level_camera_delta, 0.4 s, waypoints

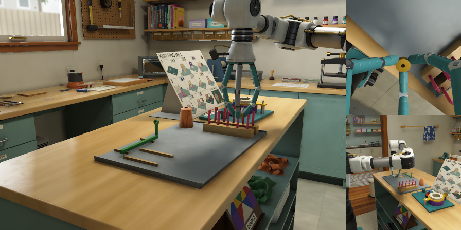R 189 205 894, 0 100 1, 30 -1 95, 18, tips 0 -15 198, 13 8 199, -14 8 199. Camera 311, 0 23 97, 100 1 0

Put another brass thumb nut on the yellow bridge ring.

R580500670502439498485t500514495i480490493m521487491
